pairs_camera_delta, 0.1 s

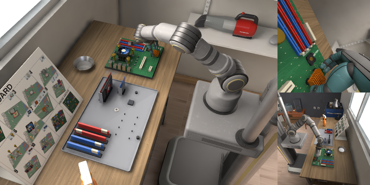R 79 -218 1362, 25 67 70, 27 -74 61, 42, tips 13 12 104, 18 66 105, 3 67 106. Base. Camera 926, 3 -65 -76

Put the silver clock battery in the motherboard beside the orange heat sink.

position x=+1 y=-5 z=-6 grip=-1 thumb thumb_x=+0 thumb_y=-1 thumb_z=+0 index index_x=+0 index_y=+0 index_z=+0 middle middle_x=+0 middle_y=+0 middle_z=+0 | base forward=+0 left=+0 turn_left=+0.0
